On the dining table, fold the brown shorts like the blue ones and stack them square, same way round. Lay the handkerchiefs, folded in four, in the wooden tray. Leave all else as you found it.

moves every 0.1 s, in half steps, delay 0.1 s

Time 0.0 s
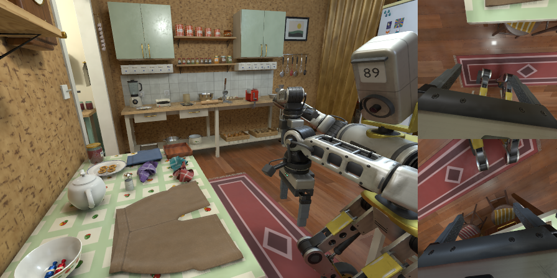C518 R584573443500600500503500400110e598531513 L560593371500600500497500600110e600549312

hold
R482484512500502504500
R452460533501506511500
R433442548501508515500
R430438551501508515500
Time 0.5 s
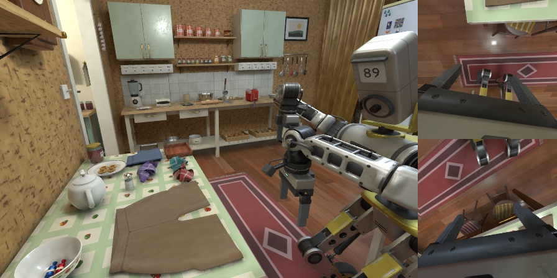C518 R577568448495600501501501400110e599531514 L560593371500600500497500600110e600549312

R430438551502508517500e525478509
R429438550502510517500e528470505
R429438550501510518500e528466501
R427438551502508517500e520470496
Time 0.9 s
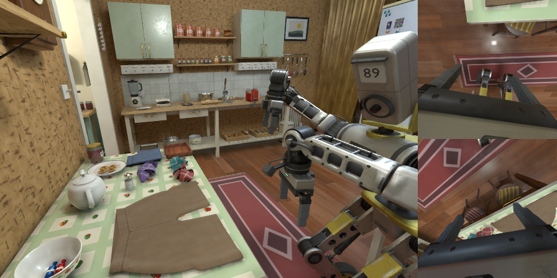C518 R562554459483599502494501400110e604527516 L560593371500600500497500600110e600549312

R428438552503508519500e511478492
R429438550502508517500e504484486
R429438550502510517500
R429438550502510517500
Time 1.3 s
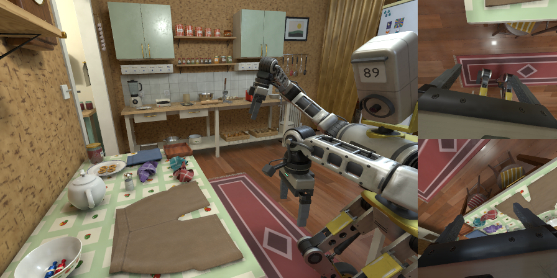C518 R547541470472596505488501401110e607522514 L560593371500600500497500600110e600549312

R429438550501508518500
R429438550501508518500
R429438550503508519500
R429438550503508519500
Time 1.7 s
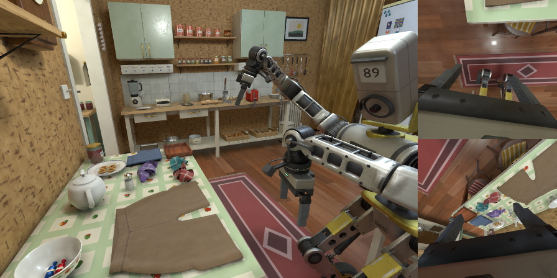C518 R533527482461592508481500402110e605519509 L560593371500600500497500600110e600549312

R447454537502508512500
R473480517501504506500
hold
hold
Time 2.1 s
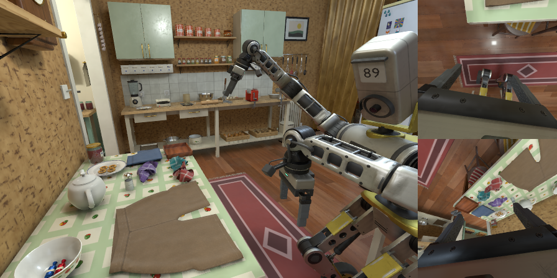C518 R524520488455589511477500403110e602516500 L560593371500600500497500600110e600549312

hold
B504500505
B514500518
B527501535
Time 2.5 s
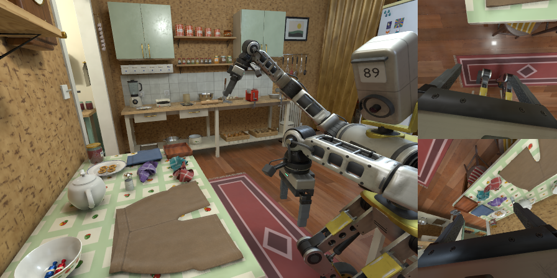C518 R522520487454588510478500402110e601516500 L559592370500600500496500600110e600549312

R495502496 L498502496 B539502551
R497502495 B548503562
R497502495 B552503567
B552503567
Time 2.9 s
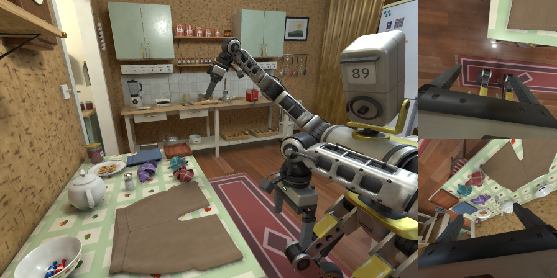C518 R496520461453588503494500400110e575516489 L551593352500600500480500598110e600549302

B547503562
B539502552
B528501537
R503498505 B515500519
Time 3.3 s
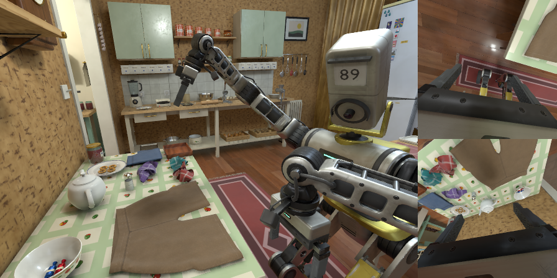C518 R471520429454589495511500401110e543516468 L544593331500600500464500593110e602549290

hold
R504496507 L500498504 B500500497
L499500503 B501500494
B504500492
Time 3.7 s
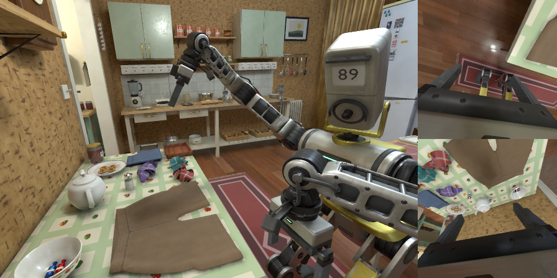C518 R469520427454588494513500401110e538516465 L543592329500600500462500593110e602549288

R499502498 B505500491
B506500489
B507500487
B509500485
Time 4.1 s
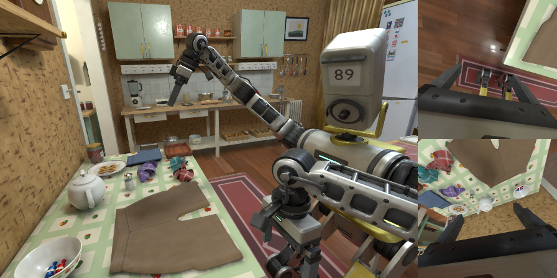C518 R468520430454588496510500400110e538516467 L539593331500600500465500594110e597549288

B509500484
B509500484
B509500483
B510500483
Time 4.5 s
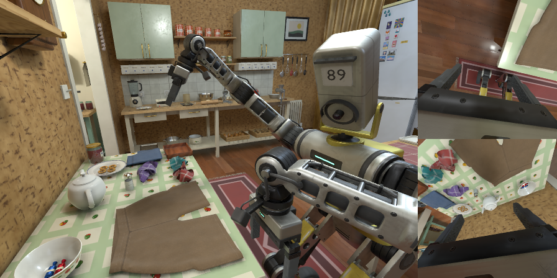C518 R466520436453588498505500400110e537516469 L532593333500600500470500595110e588549288

B510500483
B509500483
B508499484
B508499485
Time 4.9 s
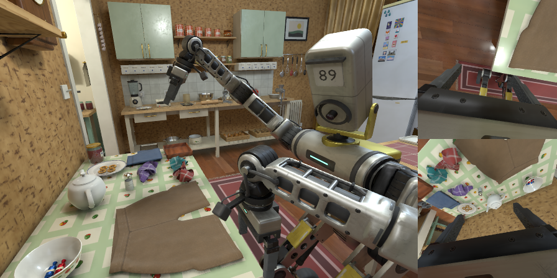C518 R463520443453588500500500400110e537516472 L524593337500600500474500597110e578549288

B507500487
B506500489
B505500491
B504500493
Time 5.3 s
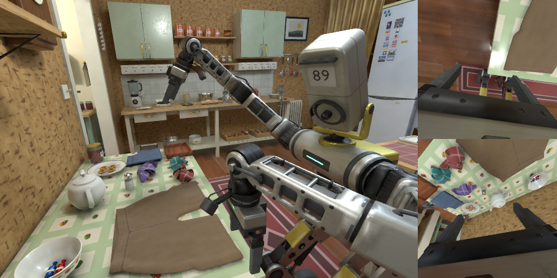C518 R462520448453588502496500400110e536516475 L519593340500600500478500598110e570549289

B503500495
hold
hold
B500500499
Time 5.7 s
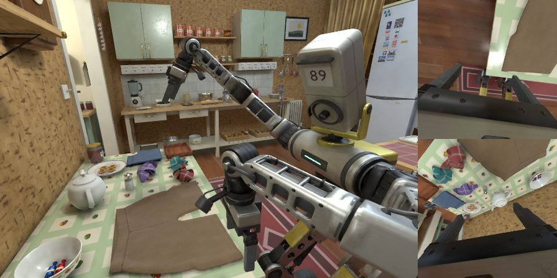C518 R461520450453588502495500400110e536516476 L517593341500600500479500598110e567549290

hold
B501500498
B501500497
B502500497
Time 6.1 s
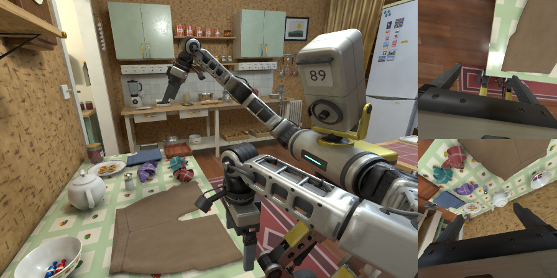C518 R462520450453588503494500400110e536516476 L517593341500600500480500598110e567549290

B502500497
B503500496
B503500495
B503500494
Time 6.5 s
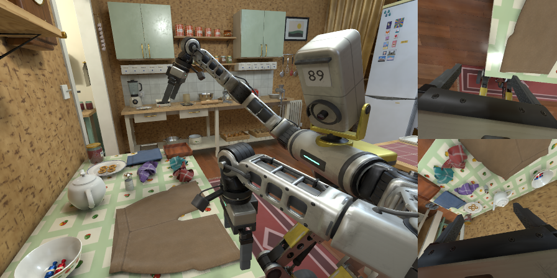C518 R461520452453588503493500400110e536516476 L515593342500600500481500598110e565549290

B503500494
B503500494
B503500494
B504500493
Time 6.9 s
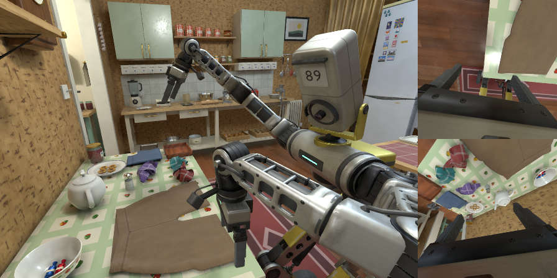C518 R461520454454588504492500400110e536516477 L513593343500600500483500598110e561549291

B504500492
B504500492
B504500492
B505500492
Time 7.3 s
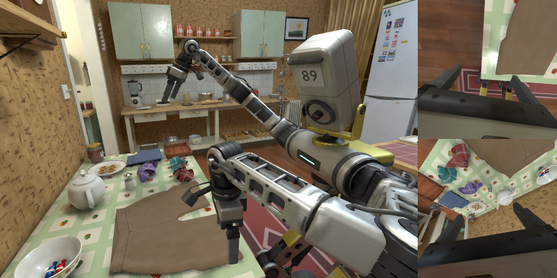C518 R460520457454588505489500401110e536516479 L510593345500600500485500599110e557549292

B505500491
B505500491
B499500501
B492499513
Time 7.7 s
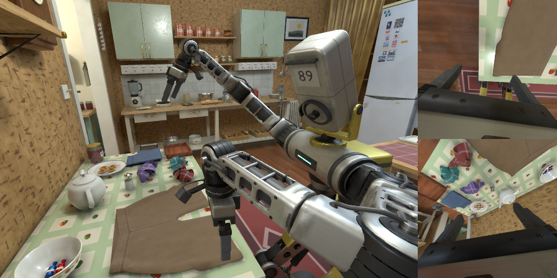C518 R460520461454588506487500401110e536516480 L507593348500600500487500599110e553549293

B487498519
hold
hold
hold
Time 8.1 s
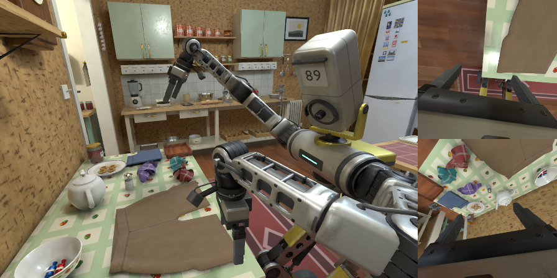C518 R462519456453588504491500400110e537516479 L513593345500600500483500599110e560549292

hold
hold
hold
hold
hold
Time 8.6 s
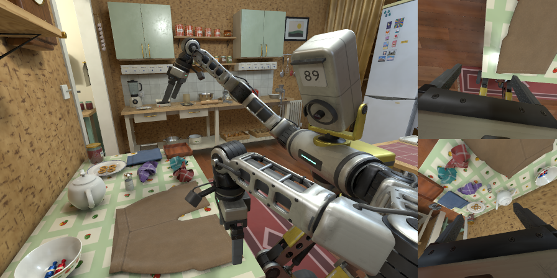C518 R461520456454588505491500400110e537516479 L512593345500600500484500599110e560549292

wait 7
B499500501
B497500505
B496500508
B496500509
B500500500
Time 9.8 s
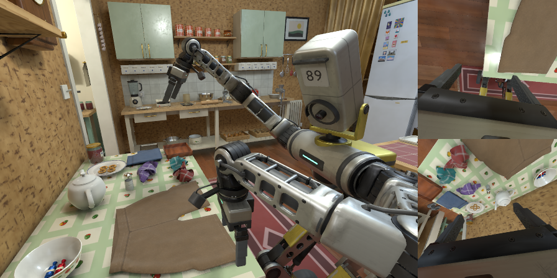C518 R462520454454588504492500400110e537516478 L514593344500600500482500598110e562549291

B502500490
B501500476
R501500502 B500500461
R502498504 L501498502 B500500448
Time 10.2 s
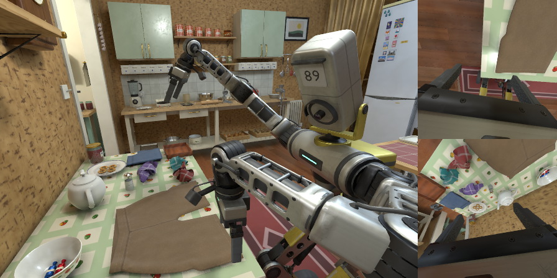C518 R463520460454589506488500401110e539516480 L511593348500600500486500599110e559549293

R500500504 L499500503 B500500442
B500500445
B500500457
B500500475
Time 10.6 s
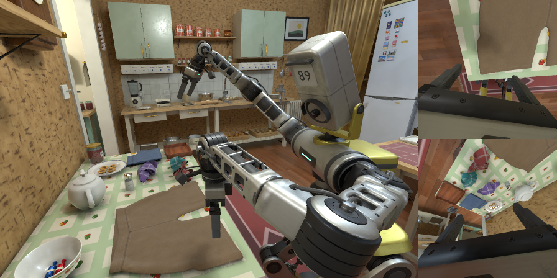C518 R475520484455588513472500404110e552516491 L504593365500600500502500600110e542549303

R498500496
R498500496 L501500497
hold
hold
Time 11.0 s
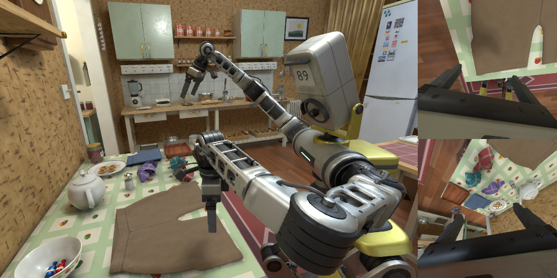C518 R477520487456588514469500405110e556516493 L503593367500600500505500600110e538549306

hold
hold
R510524467500494500497 L482506496500498504497
R519548435500488500493 L467512493499494507493
R524560423499484503500 L459514492498492508500
